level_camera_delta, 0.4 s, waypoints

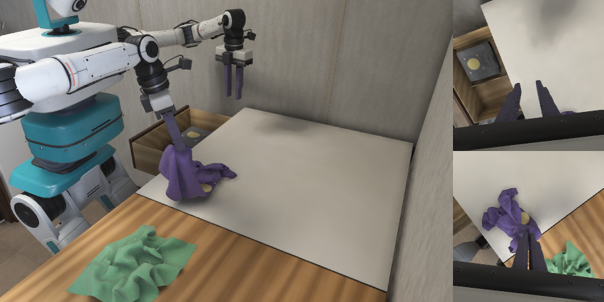R -123 433 762, 25 97 7, 28 0 -96, 4. L 23 449 1162, 0 100 0, 78 0 -63, 35. Base. Camera 1417, 0 51 86, 100 1 0

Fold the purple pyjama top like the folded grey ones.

R490555476499505504497 B500500500
